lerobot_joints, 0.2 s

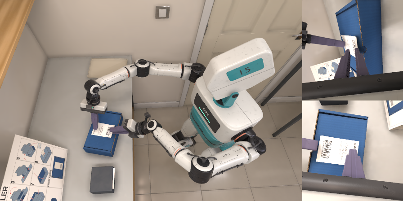R joints 94 31 -78 46 -81 83 -39, 676 -240 933, 25 34 -91, 81 -58 0, 0. L joints 108 2 -112 90 -138 42 -3, 595 -171 944, 71 -49 -50, -40 31 -87, 14. Torso joints 258. Base. Camera 611 316 2005, -23 -46 -86, -90 43 1
{"right_j1.pos": 94.0, "right_j2.pos": 31.1, "right_j3.pos": -78.4, "right_j4.pos": 46.4, "right_j5.pos": -81.3, "right_j6.pos": 82.7, "right_j7.pos": -39.1, "right_grip.pos": 0, "left_j1.pos": 108.4, "left_j2.pos": 1.8, "left_j3.pos": -112.4, "left_j4.pos": 89.6, "left_j5.pos": -137.6, "left_j6.pos": 42.4, "left_j7.pos": -3.5, "left_grip.pos": 11, "t1.pos": 257.6, "forward.pos": 0.0, "left.pos": 0.0, "turn_left.pos": 0.0}

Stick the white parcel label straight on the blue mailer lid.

{"right_j1.pos": 93.5, "right_j2.pos": 30.7, "right_j3.pos": -78.6, "right_j4.pos": 45.6, "right_j5.pos": -81.4, "right_j6.pos": 82.6, "right_j7.pos": -39.5, "right_grip.pos": 0, "left_j1.pos": 108.7, "left_j2.pos": -0.7, "left_j3.pos": -112.4, "left_j4.pos": 83.4, "left_j5.pos": -132.6, "left_j6.pos": 39.3, "left_j7.pos": -8.2, "left_grip.pos": 11, "t1.pos": 257.2, "forward.pos": 0.2, "left.pos": -0.1, "turn_left.pos": 0.0}
